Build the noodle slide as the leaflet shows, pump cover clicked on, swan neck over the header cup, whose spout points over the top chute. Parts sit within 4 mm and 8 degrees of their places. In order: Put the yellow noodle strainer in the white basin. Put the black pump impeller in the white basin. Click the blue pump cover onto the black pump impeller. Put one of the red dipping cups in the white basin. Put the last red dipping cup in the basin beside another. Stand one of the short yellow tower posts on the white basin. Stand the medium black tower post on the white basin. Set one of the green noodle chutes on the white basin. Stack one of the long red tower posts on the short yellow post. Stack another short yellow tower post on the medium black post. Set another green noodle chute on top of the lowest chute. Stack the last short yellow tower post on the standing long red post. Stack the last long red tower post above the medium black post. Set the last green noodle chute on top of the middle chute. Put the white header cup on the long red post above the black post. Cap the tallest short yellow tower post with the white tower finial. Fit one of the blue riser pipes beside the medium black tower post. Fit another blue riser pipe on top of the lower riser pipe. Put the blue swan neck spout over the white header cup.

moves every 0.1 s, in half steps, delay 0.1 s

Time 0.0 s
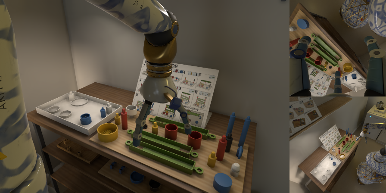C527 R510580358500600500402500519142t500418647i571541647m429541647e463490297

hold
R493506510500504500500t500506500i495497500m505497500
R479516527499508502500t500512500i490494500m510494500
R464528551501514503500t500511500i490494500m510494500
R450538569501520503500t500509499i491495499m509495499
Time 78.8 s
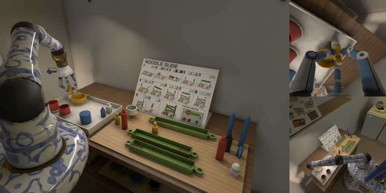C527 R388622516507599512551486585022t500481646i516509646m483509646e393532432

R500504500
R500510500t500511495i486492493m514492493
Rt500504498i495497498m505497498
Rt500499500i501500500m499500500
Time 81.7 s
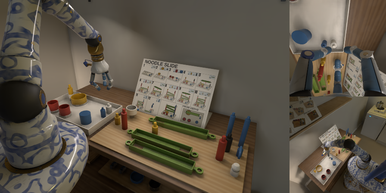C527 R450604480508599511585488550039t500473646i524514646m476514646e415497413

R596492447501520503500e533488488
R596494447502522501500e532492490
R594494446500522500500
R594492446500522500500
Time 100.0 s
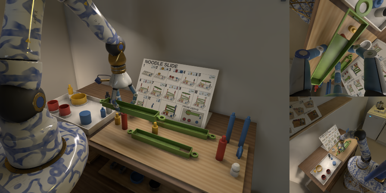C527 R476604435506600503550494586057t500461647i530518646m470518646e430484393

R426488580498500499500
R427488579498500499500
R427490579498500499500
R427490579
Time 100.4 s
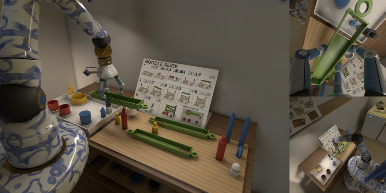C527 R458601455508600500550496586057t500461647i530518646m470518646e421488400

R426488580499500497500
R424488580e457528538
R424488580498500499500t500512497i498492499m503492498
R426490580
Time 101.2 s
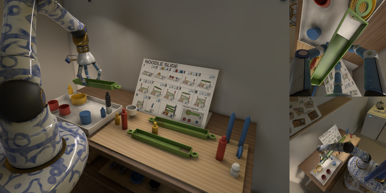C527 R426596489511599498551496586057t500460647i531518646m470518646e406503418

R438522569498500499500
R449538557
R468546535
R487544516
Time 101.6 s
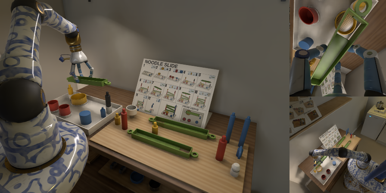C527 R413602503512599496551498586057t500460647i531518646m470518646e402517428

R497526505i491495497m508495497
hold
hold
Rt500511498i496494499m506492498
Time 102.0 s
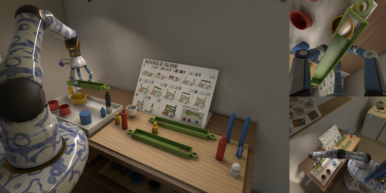C527 R413607504511599497551497586054t500461647i527518645m472519645e402519429

hold
hold
R502508501496502498500
R502516501496502495500t500511497i497493499m504491498
R502518501
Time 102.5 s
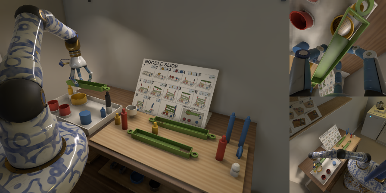C527 R413607504512599496551497586054t500461647i527518645m473519646e402520430

R500512500
R500510500
R500510500i498493499m504492498
R500510500
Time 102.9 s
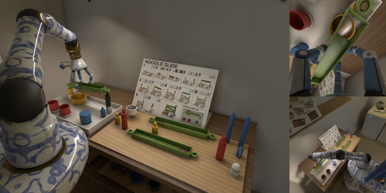C527 R413611505513599495551498586054t500461647i527518645m472518646e402522431

R501510498
hold
R500500500
Ri499493499m503491498
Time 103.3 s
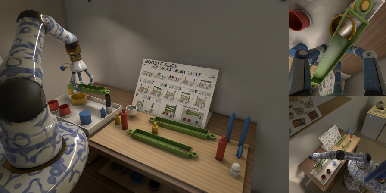C527 R413613505513599495551498586054t500461647i527518646m472518646e402523431

hold
R500500500
R501506498
R501512498
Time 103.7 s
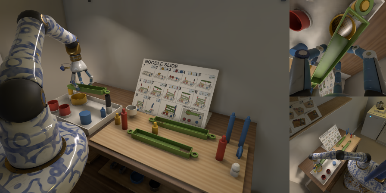C527 R413613505513599495551498586054t500460647i527517646m472518646e402523431

R501514498
R501516498t500509498i499496499m503495499
Rt500503500i500498500m501498500
Rt500499500i501500500m499500500
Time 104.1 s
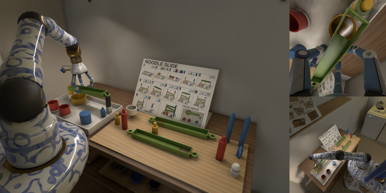C527 R413616504513599495551497586054t500460647i527518645m472518646e402524432

Rt500499500i501500500m499500500
R500500500t500498500i502501500m498501500
Rt500498500i503501500m497501500
Rt500495499i508503500m492503500
Rt500490500i513506501m487506501
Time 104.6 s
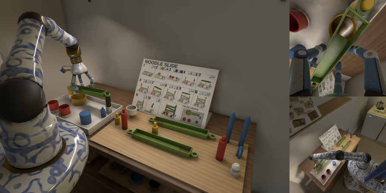C527 R413616504513599495551498586063t500456647i531520646m468520646e402524432

Rt500493500i512506501
Rt500497500i508504501m493503500
hold
R500496500
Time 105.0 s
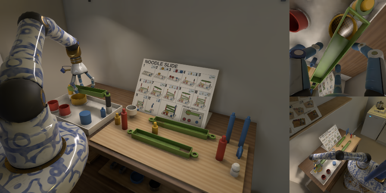C527 R413616504513599495551498586083t500449647i542525647m458525647e402524432

R500478500m499500500
R503460499
R507446495
R518442487t500503500i498498500m503498500
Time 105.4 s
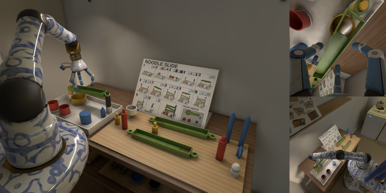C527 R413610504513599495551497586084t500450647i543525647m457525646e402522431

R545454467502502501500t500509500i493495500m508495500e511450472
R572468450t500512500i490494500m510494500e518440462
R586480439502504501500t500512500i490494500m510494500e527440462
R590488437502504501500t500512500i489494500m510494500
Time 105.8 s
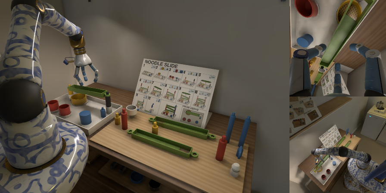C527 R424601496512599496552496585065t500460647i536521647m465520647e405511425

R590494437503502499500m507496500
R589494439503502499500t500504499i494497498m505497499
R589494439t500502500i498499500m502499500
R590494437502502501500t500501500i499499500
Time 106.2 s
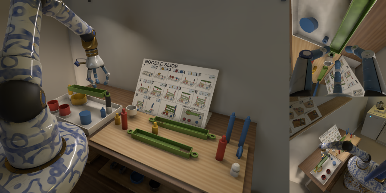C527 R444600483512599499554495584045t500469646i526515646m473515646e412500416

R588496436503504499500t500504499i495497499m505498499
R588494436t500502500i498499500m502499500
R589494439502502501500t500502500i498499500m502499500
R589496439502502501500t500505499i495497498m505497498
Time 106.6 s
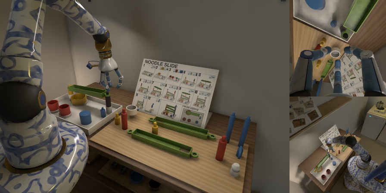C527 R463599469512599501555493583039t500472646i524514646m476514646e421494410

R590496437503502499500t500501500i498499500m502499500
R587494438503504499500t500499501i501501501m499500501e534488479
R587494438503504499500t500497501e533492481
R589496439503502499500m498501501e539494482
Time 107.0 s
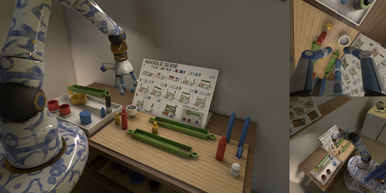C527 R484598454511599503557491581037t500473647i523513646m477513646e431490403

R590494437503502499500e542496481
R590494437503502499500i501500500
R589496439503502499500
R589496439503504499500
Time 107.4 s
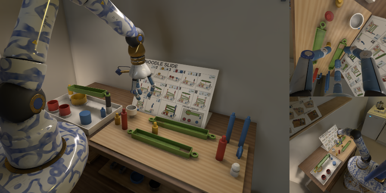C527 R501597442511599505558489581039t500472647i524514647m476514647e438489400

R589494439503504499500
R587494438503502499500
R589496439504502500500
R590496437
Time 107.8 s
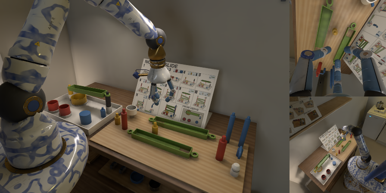C527 R521596428511599507560488579039t500472647i524514647m476514647e449490397

R590494437503502499500
R589494439503504499500
R589496439504504497500
R590496437504502497500e558528485
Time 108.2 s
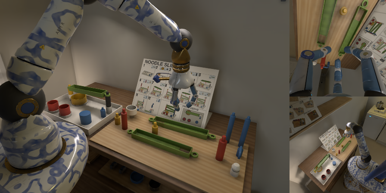C527 R540595415511599509562486578039t500472647i524514647m476514647e461495393

R587496438504502500500e559534484
R587498438504502500500
R586502439504502497500
R583510442504502497500
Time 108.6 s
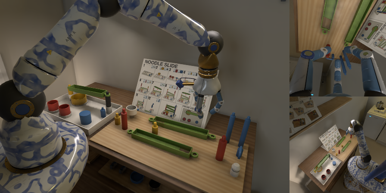C527 R559595401510599511563485576039t500472647i524514647m476514647e475502389

R573530448503502499500
R560544459503502499500
R535548476
R515542490
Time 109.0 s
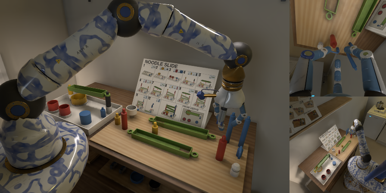C527 R573602391510599513564483575039t500472647i524514647m476514647e488514383

R504524497
R502508501
hold
hold
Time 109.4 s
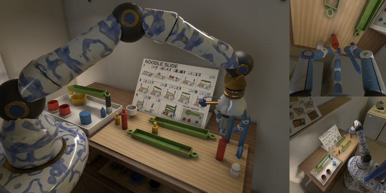C527 R575606390511599513564483575039t500472647i524514647m476514647e491517382

R498518499
R497538496501502498500
R499550497
R500550500
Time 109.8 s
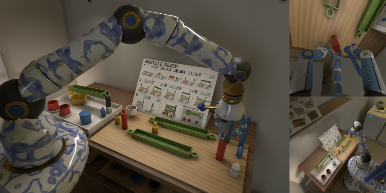C527 R574612390512598513564482575039t500472647i524514647m476514647e491518382

R500544500
R498532499
R498516499
hold
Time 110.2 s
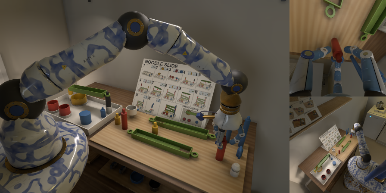C527 R574620390512598513564482575039t500472647i524514647m476514647e494522383

hold
Rt500503500i497499500m503498500
Rt500509500i493496500m508496500
Rt500512500i490494500m511494500
Rt500503499i496498499m504498499
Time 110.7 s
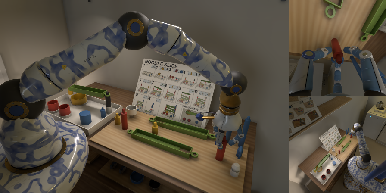C527 R574620390512598513564482575029t500478647i520512647m481511647e494522383

Rt500507497i490494495m510494495
Rt500513493i483490490m517490490
Rt500516492i480489488m520489488
hold
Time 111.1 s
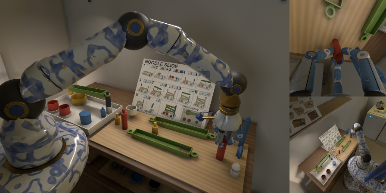C527 R574620390512598513564482575023t500481646i517510646m484509646e494522383

Ri481489490
Ri482489490
Rm518489489
R500496500
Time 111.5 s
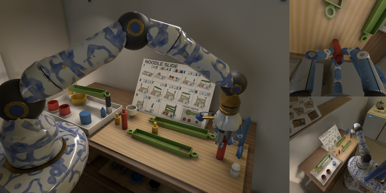C527 R574620390512598513564482575022t500481646i517510646m484509646e494522383

R500478500
R500458500
R497438501
R494422503
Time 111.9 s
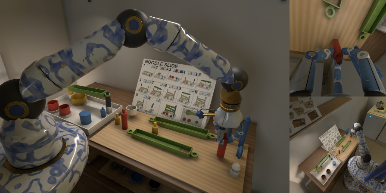C527 R574616390512598513564482575022t500481646i517510646m484509646e492520382

R476412515499498502500e464454513
R457412529499496502500
R435430545499494502500
R418452552499494502500
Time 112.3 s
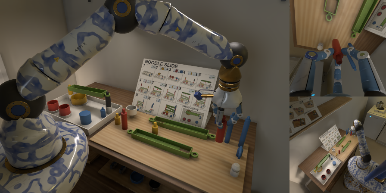C527 R569598393512598513563482576022t500481646i517510646m484509646e485510384

R408472558499494502500
R405484563499494502500
R404492562499494502500
R404494562499494502500
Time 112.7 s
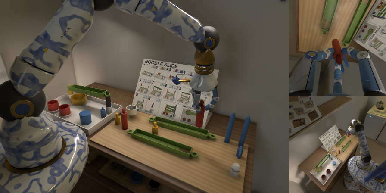C527 R551591405512598514560482578022t500481646i517510646m484509646e469497388

R404494562498494504500
R404492562498492504500
R406492561499492502500
R406492561499494502500
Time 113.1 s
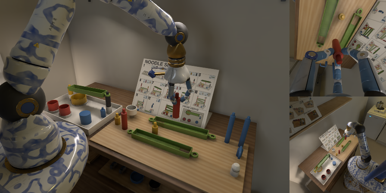C527 R531590419511599513556483581022t500481646i517510646m484509646e455489389

R406492561499494502500
R406492561499494502500
R406492561499494502500
R407494559499494502500
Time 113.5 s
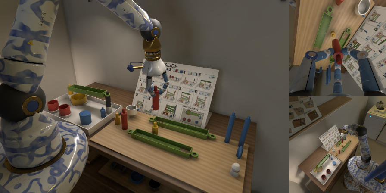C527 R508588434510599513552483584022t500481646i517510646m484509646e441484388

R407494559499492502500e460494503
R406492561499492502500
R406492561499494502500
R407492559499494502500
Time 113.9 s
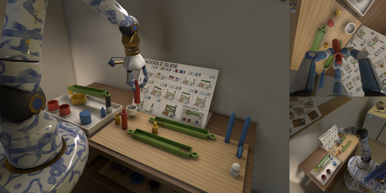C527 R490587445509599513548484586022t500481646i517510646m484509646e435483388

R406492561501494503500
R406494561501494503500
R407494559499494502500
R406492561500492500500
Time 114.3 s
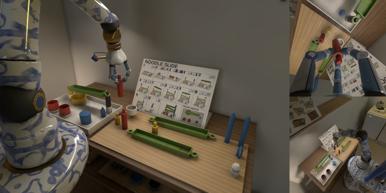C527 R467585460507599513544485588022t500481646i517509646m484509646e427483391

R406492561500492500500
R406494559499494502500m517489490
R407494559499494502500
R406492561502494501500
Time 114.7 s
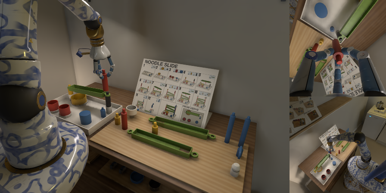C527 R450584472507599512540486590022t500481646i517509646m484509646e423485395

R406492561502494501500
R406494561500492500500e461524538
R409494560500494500500
R406494561501494503500
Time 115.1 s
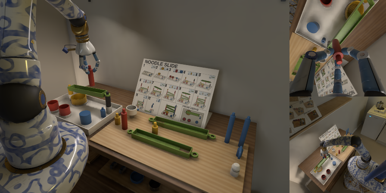C527 R429582485507599512536486592022t500481646i517509646m484509646e416489403

R407492559501494503500
R407494559500492500500
R410500559500492500500
R413508558502494501500
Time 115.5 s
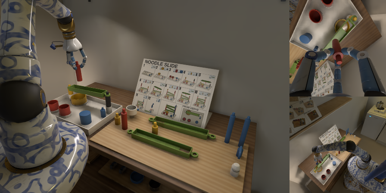C527 R409581499506599512532487594022t500481646i517509646m484509646e408497413

R423524552502496501500
R434540544502496501500
R458548528
R482544513502498501500
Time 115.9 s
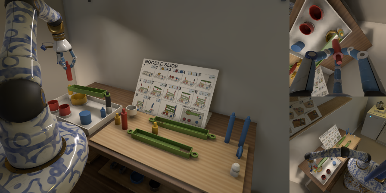C527 R391587511505599512528487595022t500481646i517509646m484509646e401513424

R496526503
hold
hold
hold
